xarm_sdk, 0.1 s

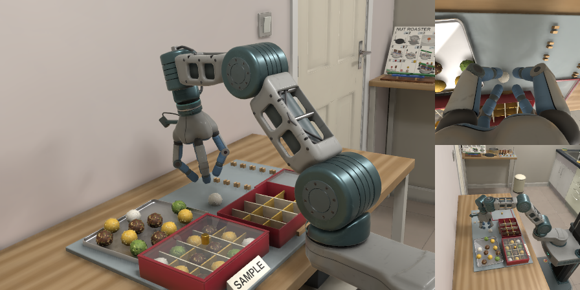R 634 -170 90, -11 -11 -99, -70 -70 16, 35, tips 0 -27 157, 27 0 158, 0 27 157, -27 0 158. Base. Camera -88 697 520, 59 -75 -30, -80 -60 -5
arm.set_servo_cartesian([633.6, -169.7, 89.5, 170.8, 0.0, -44.8])
arm.set_gripper_position(184)
arm.move_thumb(0.0, -26.7, 157.2)
arm.move_index(27.2, 0.0, 157.6)
arm.move_middle(0.0, 27.0, 157.2)
arm.move_ring(-27.2, 0.0, 157.7)
base.move(0.0, 0.0, 0.0)

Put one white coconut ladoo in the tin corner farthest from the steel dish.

arm.set_servo_cartesian([628.1, -169.3, 90.6, 171.2, 0.0, -44.8])
arm.move_thumb(0.0, -26.2, 157.2)
arm.move_index(26.9, 0.0, 157.5)
arm.move_middle(0.0, 27.1, 157.1)
arm.move_ring(-27.0, 0.0, 157.3)
